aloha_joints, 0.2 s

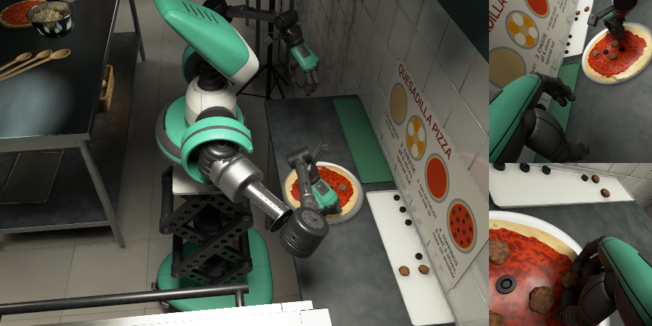R joints 81 53 -105 135 37 -101 139, 366 -175 8, 9 9 -99, 63 -78 -2, 14, tips 17 24 106, 18 64 108, 7 43 69, -10 41 61, -22 40 56. L joints 114 89 -89 138 108 -67 -3, 330 190 236, 1 1 -100, -59 81 0, 62, tips 15 -8 124, 24 -85 125, 6 -86 125, -9 -40 66, -21 -39 59. Torso joints 310. Base. Camera 32 -1015 1162, 6 68 -73, 100 -9 -1
[1.988, 1.552, -1.548, 2.417, 1.883, -1.166, -0.050, 0.65, 0.015, -0.008, 0.124, 0.024, -0.085, 0.125, 0.006, -0.086, 0.125, -0.009, -0.040, 0.066, -0.021, -0.039, 0.059, 1.406, 0.921, -1.826, 2.354, 0.652, -1.764, 2.426, 0.15, 0.017, 0.024, 0.106, 0.018, 0.064, 0.108, 0.007, 0.043, 0.069, -0.010, 0.041, 0.061, -0.022, 0.040, 0.056, 0.310, 0.000, 0.000, 0.000]

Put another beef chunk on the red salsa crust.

[1.988, 1.553, -1.548, 2.417, 1.883, -1.166, -0.050, 0.65, 0.015, -0.008, 0.124, 0.024, -0.086, 0.125, 0.006, -0.086, 0.125, -0.010, -0.040, 0.065, -0.020, -0.039, 0.059, 1.409, 0.923, -1.822, 2.357, 0.656, -1.767, 2.424, 0.17, 0.016, 0.022, 0.106, 0.017, 0.068, 0.108, 0.007, 0.043, 0.072, -0.010, 0.041, 0.063, -0.022, 0.040, 0.058, 0.310, 0.000, 0.000, 0.000]
